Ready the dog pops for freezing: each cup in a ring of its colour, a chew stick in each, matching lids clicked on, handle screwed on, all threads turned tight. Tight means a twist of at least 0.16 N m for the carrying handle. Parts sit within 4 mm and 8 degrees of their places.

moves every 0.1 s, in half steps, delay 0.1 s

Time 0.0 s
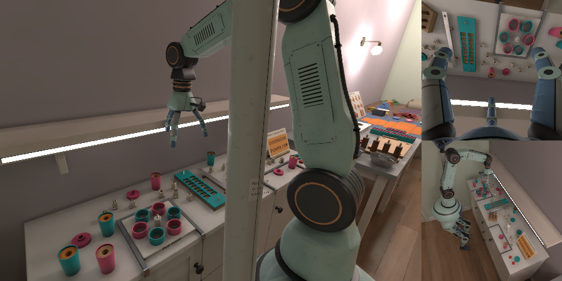C522 R480564418501600499404500471142t500418647i571541647m429541647e541472364

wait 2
R500498500
Re503510497
Re506518496
Re506522496
Re506522496
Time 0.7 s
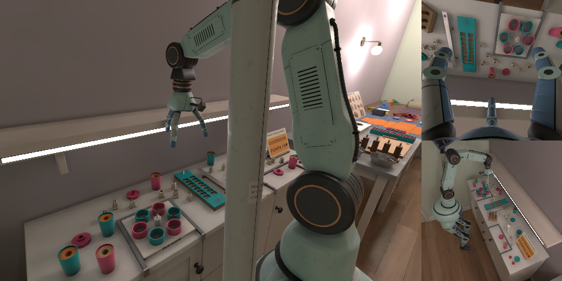C522 R480565418501600499404500471142t500418647i571541647m429541647e542474363

Re506528494
Re506532494
Re506534494
Re506536494
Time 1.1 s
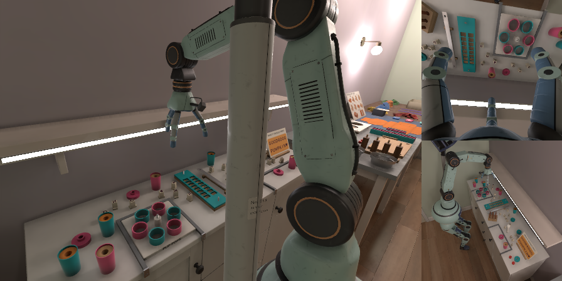C522 R480564418501600499404500471142t500418647i571541647m429541647e543480362

R500498500e506538496
Re506538496
Re505538497
Re503538497
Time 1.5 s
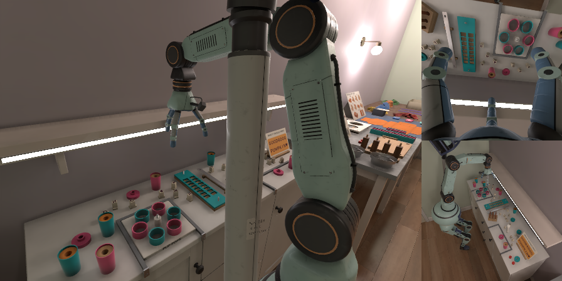C522 R480564418501600500404500471142t500418647i571541647m429541647e545488361

Re503540499
Re503538499
Re502538501
Re502538501
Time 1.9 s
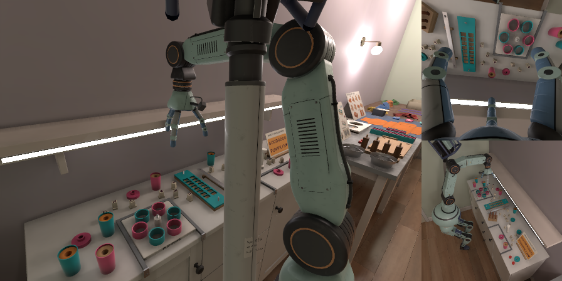C522 R480564418501600500404500471142t500418647i571541647m429541647e545496361

Re502538501
Re501540503
Re501540503
Re501540504
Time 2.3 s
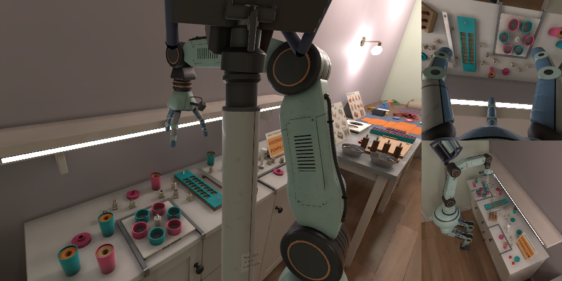C522 R480564418501600500404500471142t500418647i571541647m429541647e546505361

R502500501e501540504
Re500542506
R500502500e498544508
Re498538508
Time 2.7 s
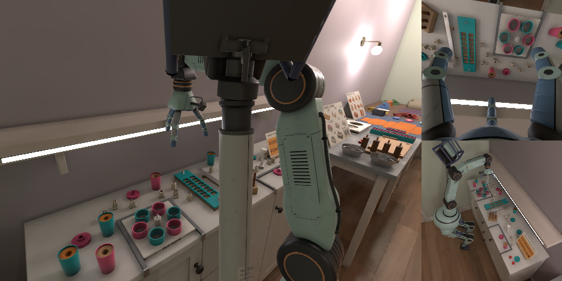C522 R481564418501600500404500471142t500418647i571541647m429541647e546514362

Re498526506
R500502500e498518506
Re499516504
hold
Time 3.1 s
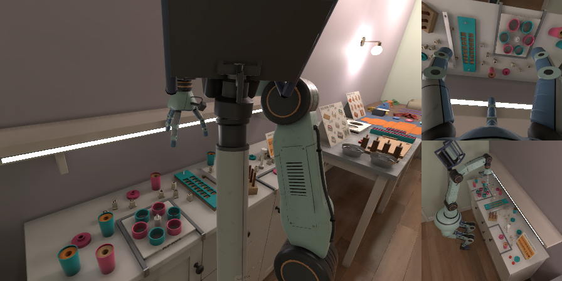C522 R480564418501600500404500471142t500418647i571541647m429541647e545520363

hold
hold
hold
R506494494
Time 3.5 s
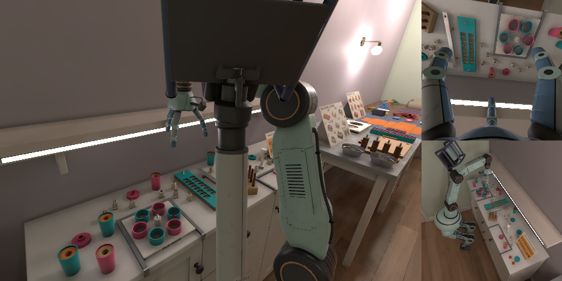C522 R480564418501600500404501471142t500418647i571541647m429541647e545521364

R514488483
R521498473
R528510467
R524510472
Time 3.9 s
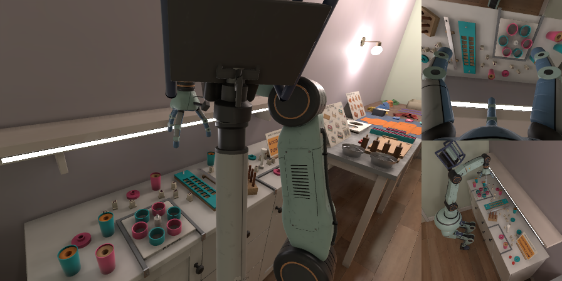C522 R484563413501600500404501471142t500418647i571541647m429541647e548520361

R516504482
R506502494
hold
hold
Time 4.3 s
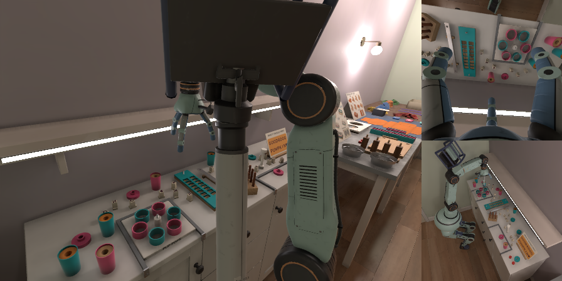C522 R487564410501600500404501471142t500418647i571541647m429541647e554518357

B500500501
B501497509
B503491523
B506485540
B508481553
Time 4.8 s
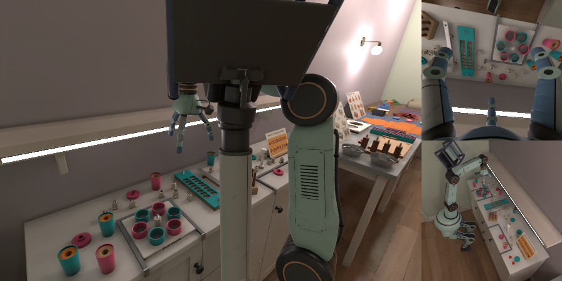C522 R485564408501600500406501466142t500418647i571541647m429541647e554518358

B510478563
B510477566
B510477567
B510477564
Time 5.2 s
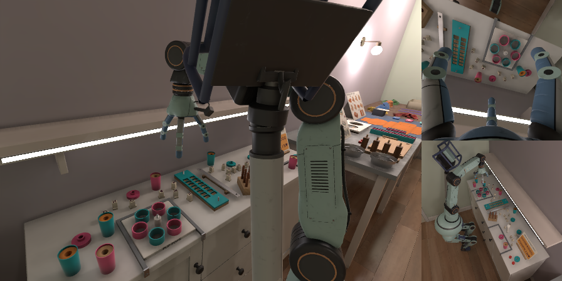C522 R482564400501600500414501449142t500418647i571541647m429541647e559518364

B508481554
B506485541
B504491526
hold
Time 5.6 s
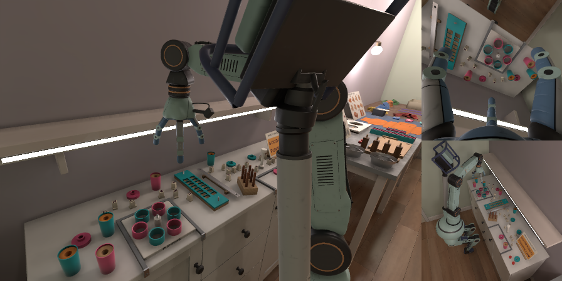C522 R481564393501600500423501437142t500418647i571541647m429541647e562518369

hold
hold
hold
R502500501
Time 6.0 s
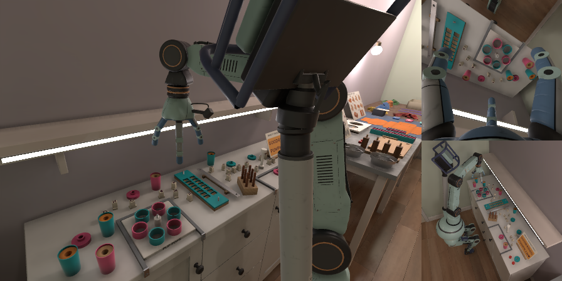C522 R481564393501600500423501436142t500418647i571541647m429541647e562518370

hold
hold
R496502499t500501500i499500500m501500500
R482514490t500512500i490494500m510494500
R463530478
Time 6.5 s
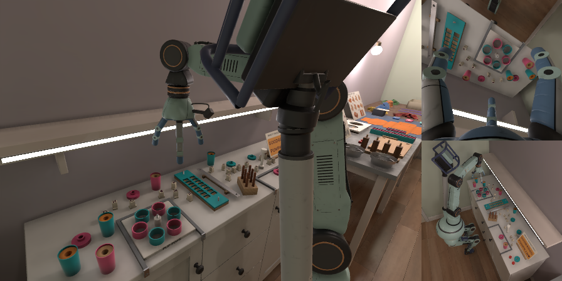C522 R481564393501600500423501436142t500418647i571541647m429541647e562518370

R442544464t500511499i491495499m509495499
R428554456t500507499i491495499m509495499
R421560451t500506500i490495500m510495500
R419562451t500505500i490494500m510494500
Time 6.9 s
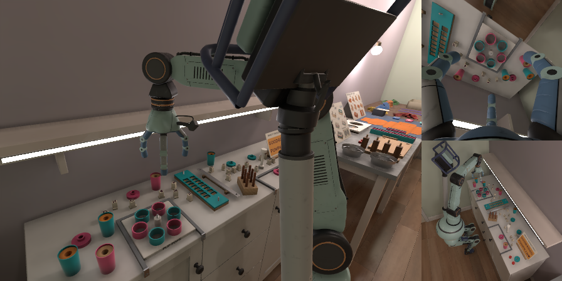C522 R469573386501600500423501436119t500432646i558534647m442534647e553521371

R419560451t500506500i489494500m511494500
R419558451499502502500t500507500i490494500m510494500
R419558451t500508500i490494500m510494500
R419558451t500508500i496497500m504497500
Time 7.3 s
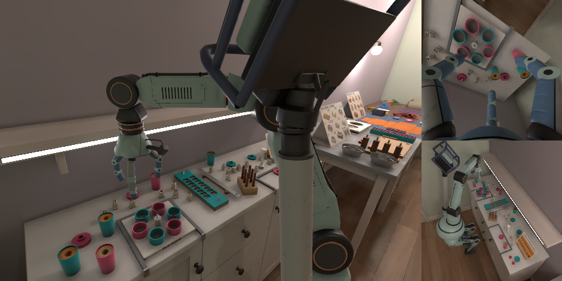C522 R451587375501600500423501436095t500440646i546527647m454527647e537527369

R421556451t500509500i496497500m504497500
R417558450t500509500
R419558451t500499500i498499500m502499500
R421556451499502502500t500508499i486492497m514492497
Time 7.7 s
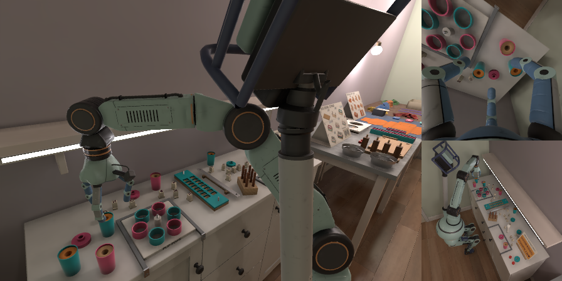C522 R433599364501600500423501437078t500451647i540523647m460523647e520537365

R426550455t500504500i499500500m501500500
R435544460t500513499i488493498m512493498
R453532470t500500501i506504501m494504501
R472520483i505503501m495503501
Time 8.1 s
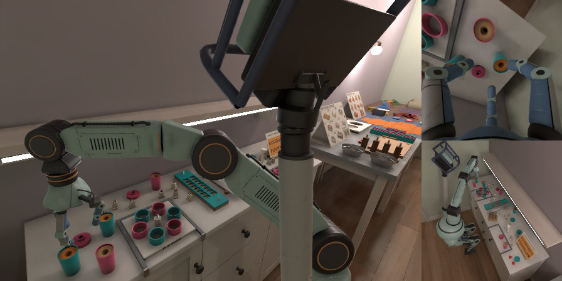C522 R417611354501600500422501437064t500457646i533519646m466519646e503554358

R486508491
R496502499499500502500
hold
hold
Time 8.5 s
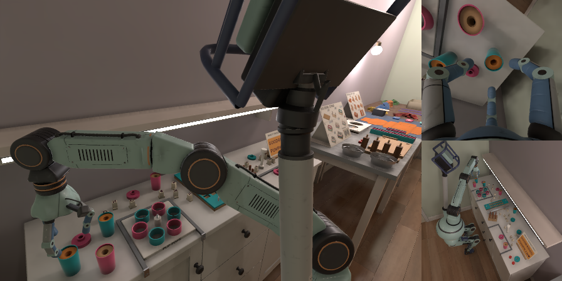C522 R413613351501600500422500437072t500455647i538522647m462522647e500559356

hold
hold
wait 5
R499520496t500506500i495497500m505497500
R499538491
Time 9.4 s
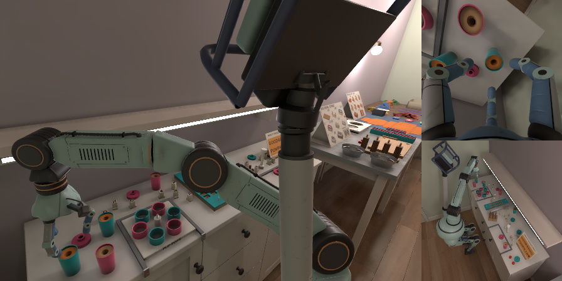C522 R414613351500600500422500437073t500455647i538522647m462522647e500559356

R498546493t500506500
R497544495t500506500i495497500m505497500
R499538497t500506500i495497500m505497500
R500528500t500506500i495497500m505497500
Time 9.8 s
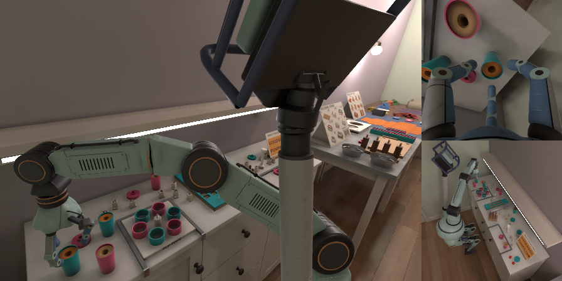C522 R413622350500600500422500437060t500462647i533519647m467519647e500559356

R502514501t500506500i495497500m505497500
Rt500506500i495497500m505497500
Rt500506500i495497500m505497500
Rt500506500i495497500m505497500
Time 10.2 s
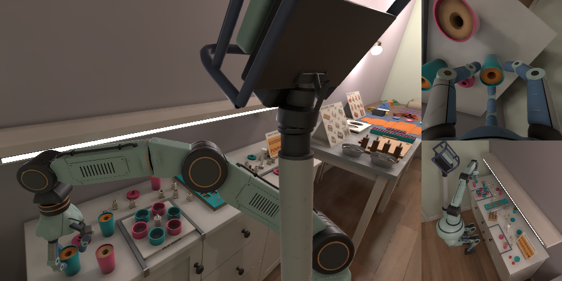C522 R413626350500600500422500437046t500470647i527516647m473516647e500559357

Rt500502500i498499500m501499500
Rt500505498i494497498m506497498
Rt500509496i489493495m511493495
Rt500513495i485491493m515491493
